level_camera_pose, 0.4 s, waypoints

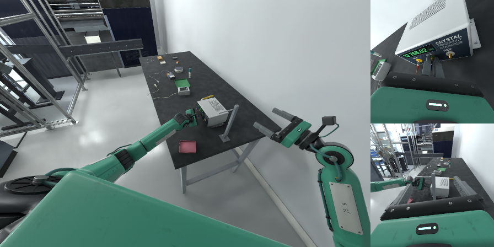R 330 354 354, -56 7 83, 82 -13 56, 110. L 107 616 641, 64 42 64, 27 66 -70, 8. Camera 656, 0 74 68, 100 0 0
R582588339444507583582487556110 L527654410564542564527566430008

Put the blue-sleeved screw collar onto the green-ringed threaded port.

R582588338444507583582487556110 L527654410561536570522577440020
